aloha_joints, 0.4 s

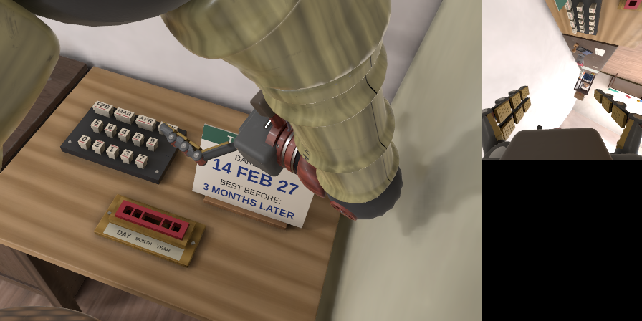R joints 63 7 34 109 70 88 3, 434 -216 347, 71 67 -19, -68 60 -42, 132. Torso joints 247. Camera -30 -222 785, 60 -10 -79, -5 -100 8
[1.100, 0.125, 0.600, 1.894, 1.227, 1.542, 0.052, 1.00, 0.247]

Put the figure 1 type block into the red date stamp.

[1.072, 0.103, 0.576, 1.894, 1.178, 1.469, 0.124, 0.91, 0.247]
